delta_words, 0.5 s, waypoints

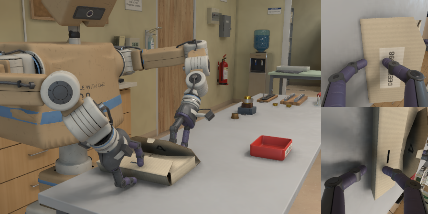R -60 306 793, 35 69 63, 34 -73 60, 29, tips 0 -23 146, 0 22 146. L 42 311 971, -32 75 -58, -36 -66 -65, 28, tips 0 23 146, 0 -22 146. Base. Camera 338, 0 19 98, 100 0 0

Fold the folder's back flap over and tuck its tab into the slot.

R right 14 up 7 away 24 tipnear 3 tipleft 2 close 1t500500500i500500501 L left 2 down 1 near 3 tipaway 0 open 4t500500500i500496501 B500500500
